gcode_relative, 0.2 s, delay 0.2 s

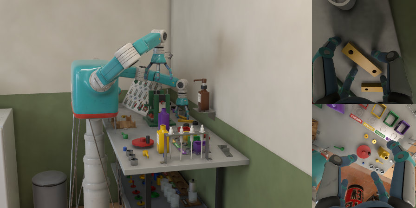R 310 -350 347, -1 0 -100, -27 -96 1, 46, tips 0 -28 123, 66 0 123, 0 31 124, -66 0 123. L 594 132 12, 0 0 -100, 95 31 0, 45, tips 0 29 123, 66 0 123, 0 -30 123, -66 0 123. Base. Camera -190 -2369 646, 23 95 -21, 97 -24 0

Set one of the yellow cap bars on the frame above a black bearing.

T1 G91 G1 X0.0 Y0.0 Z0.0 A0.0 B0.0 C0.0 S46.1
T2 G91 G1 X0.0 Y0.0 Z0.0 A0.0 B0.0 C0.0 S44.0
T2 M100 (thumb) 0.0 -1.3 0.6
T2 M100 (middle) 0.0 -0.9 -0.9
